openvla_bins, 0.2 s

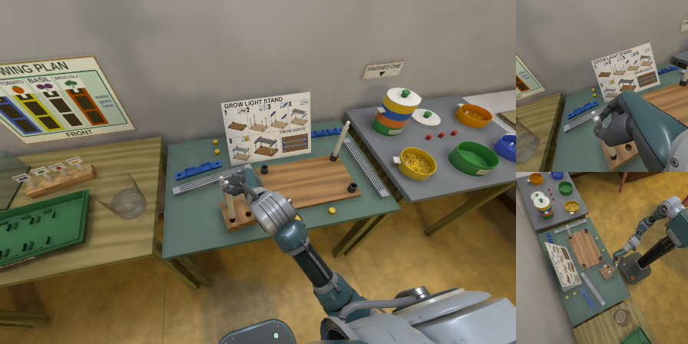R -86 41 639, -73 21 65, 31 -75 59, 1, tips 15 36 124, 16 59 125, 7 45 62, -10 42 56, -22 41 51. Base. Head -15 52. Camera 797, 0 -61 -79

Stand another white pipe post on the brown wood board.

150 116 124 127 129 129 0 128 128 128 128 128 128 128 128 128 128 128 128 128 128 128 128 128 128 128 128
